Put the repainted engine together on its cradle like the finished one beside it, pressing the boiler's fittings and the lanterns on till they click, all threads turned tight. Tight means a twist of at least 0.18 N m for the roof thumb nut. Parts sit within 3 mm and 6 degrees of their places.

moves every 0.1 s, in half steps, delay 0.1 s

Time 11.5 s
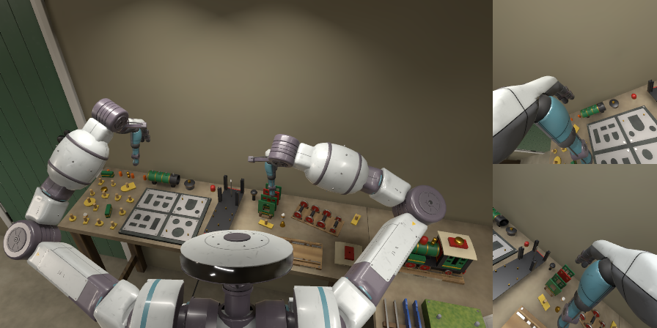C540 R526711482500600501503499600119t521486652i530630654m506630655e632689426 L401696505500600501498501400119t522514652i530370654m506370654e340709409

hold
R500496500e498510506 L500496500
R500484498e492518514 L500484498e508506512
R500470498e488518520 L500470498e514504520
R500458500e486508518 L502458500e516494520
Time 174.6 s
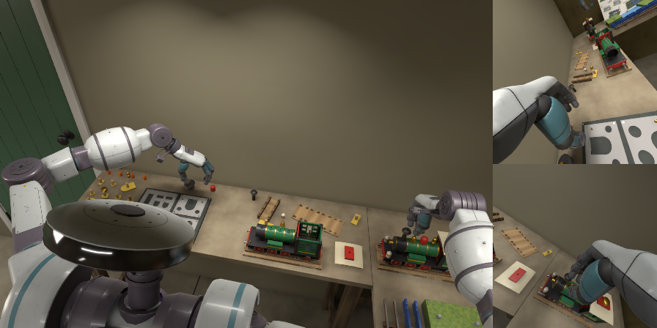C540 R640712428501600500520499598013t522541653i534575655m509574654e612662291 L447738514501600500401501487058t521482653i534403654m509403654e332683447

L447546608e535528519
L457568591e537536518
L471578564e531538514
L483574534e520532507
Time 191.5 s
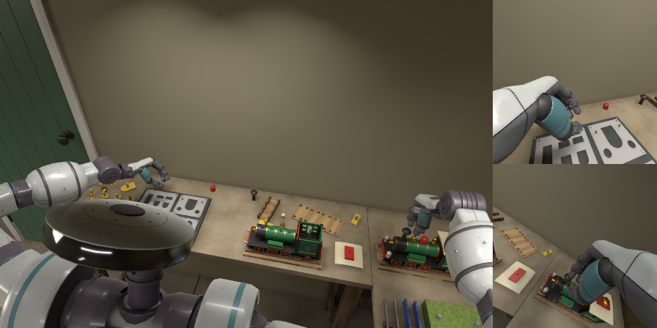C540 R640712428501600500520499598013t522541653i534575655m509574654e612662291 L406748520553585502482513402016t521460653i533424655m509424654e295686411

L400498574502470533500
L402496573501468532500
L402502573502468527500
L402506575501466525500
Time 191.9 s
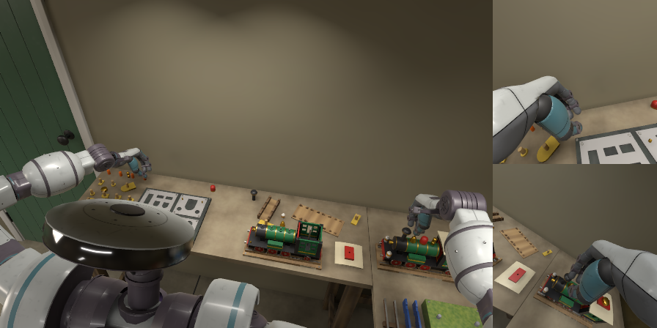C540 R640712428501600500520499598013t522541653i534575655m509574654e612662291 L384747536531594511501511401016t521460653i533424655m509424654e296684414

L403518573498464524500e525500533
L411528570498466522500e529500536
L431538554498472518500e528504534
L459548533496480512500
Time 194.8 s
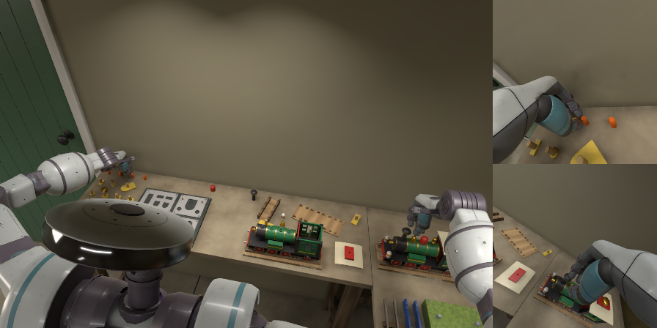C540 R640712428501600500520499598013t522541653i534575655m509574654e612661291 L359769554508599515530512405004t521456653i534433655m509432655e305690424

Lt501489497i499502498m500502498
hold
Li499504499
Lm500504498
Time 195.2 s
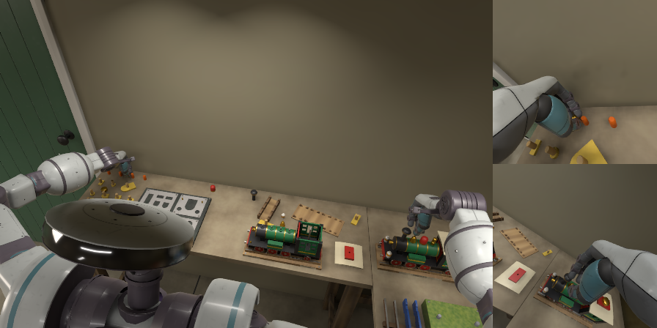C540 R640712428501600500520499598013t522541653i534575655m509574654e612661291 L359769554508599515530512405002t522453653i534431654m509431654e305690424

hold
hold
L500476500
L500448500e495476498
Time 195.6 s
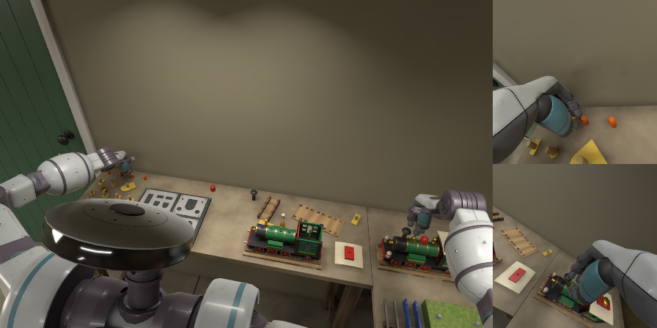C540 R640712428501600500520499598013t522541653i534575655m509574654e612661291 L359768554508599515530512405002t522453653i534431655m509431654e305690424

L504412499501506502500e488464492
L510390492499512503500e484460485
L520378480499518503500e483460483
L531376469496520501500
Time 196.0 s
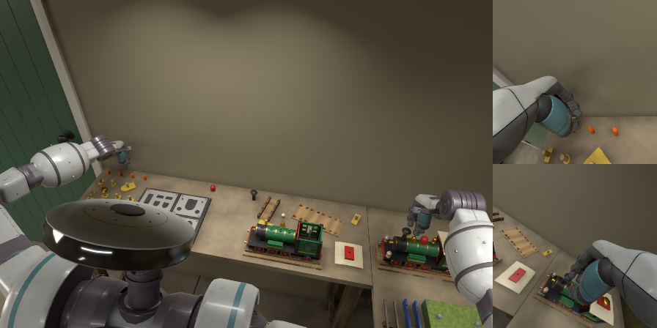C540 R640712428501600500520499598013t522541653i534575655m509574654e612662291 L361747552507599515523513403002t522453653i534431655m509431654e302683421

L550390451496520501500
L567412434496522501500
L583440420499524503500
L590464410498526501500e483486478
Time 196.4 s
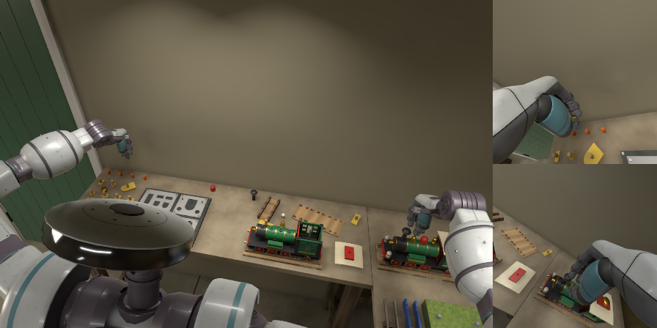C540 R640712428501600500520499598013t522541653i534575655m509574654e612661291 L373728540508599513508512401002t522453653i534431655m509431654e298678417

L596486404496526501500e487486483
L596496404496526501500
L598500403496528500500
L598504403496530500500
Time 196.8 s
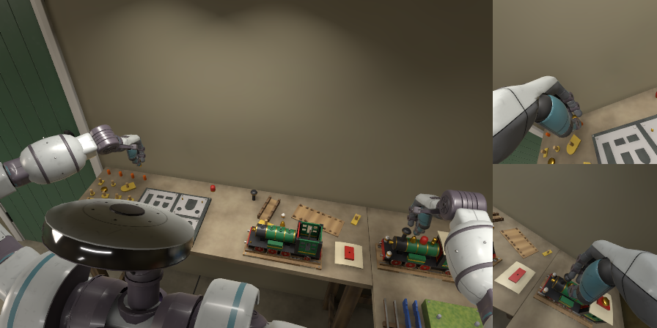C540 R640712428501600500520499598013t522541653i534575655m509574654e612661291 L393726520509599510489511401002t522453653i534431655m509431654e296676414

L599502405496530500500
L599502405496530500500e509494512
L601502406497530499500e513492517
L602502408497530499500e517494523
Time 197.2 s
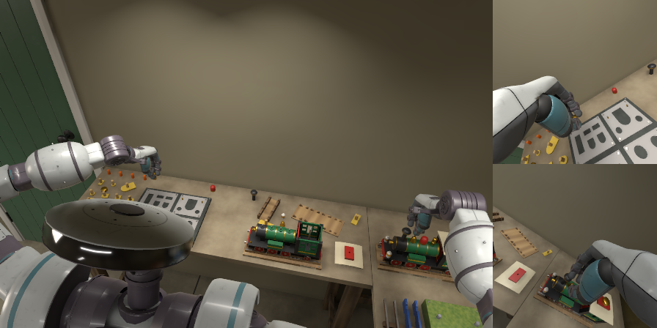C540 R640712428501600500520499598013t522541653i534575655m509574654e612662291 L413726500510599507469510406002t522453653i534431655m509431654e298676416

L605502411497532499500e530496536
L609502416496532500500e536494544
L614502423497530499500e546496553
L618500428497530499500e557496562
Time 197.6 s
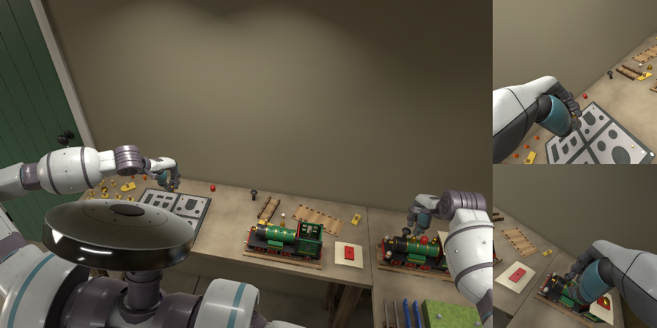C540 R640712428501600500520499598013t522541653i534575655m509574654e612661291 L435726483511599504449509414002t522453653i534431655m509431654e305675424

L620504431497532497500e563498564
L622500437497532497500e575494568
L622502443497530497500e582498570
L626498448499528498500e593498572
